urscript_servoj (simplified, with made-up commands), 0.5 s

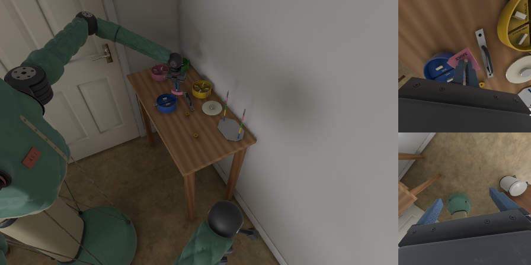R joints 81 55 -75 106 -93 98 -130, 760 -307 326, 0 0 -100, 0 -100 0, 110. L joints 82 85 -103 99 86 -69 86, 623 696 99, 0 0 -100, 95 -32 1, 7. Torso joints 823. Base. Camera 672 -508 1129, 5 63 -78, 100 -6 2
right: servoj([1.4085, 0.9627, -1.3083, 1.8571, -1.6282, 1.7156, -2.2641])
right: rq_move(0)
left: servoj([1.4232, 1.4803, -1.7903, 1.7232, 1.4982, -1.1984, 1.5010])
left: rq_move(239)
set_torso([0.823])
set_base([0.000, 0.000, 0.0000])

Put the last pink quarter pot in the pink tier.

right: servoj([1.4080, 0.9622, -1.3088, 1.8544, -1.6285, 1.7153, -2.2660])
left: servoj([1.3648, 1.6178, -1.7560, 1.6316, 1.5555, -1.1726, 1.2414])
left: rq_move(255)
set_base([0.000, 0.000, -0.0003])
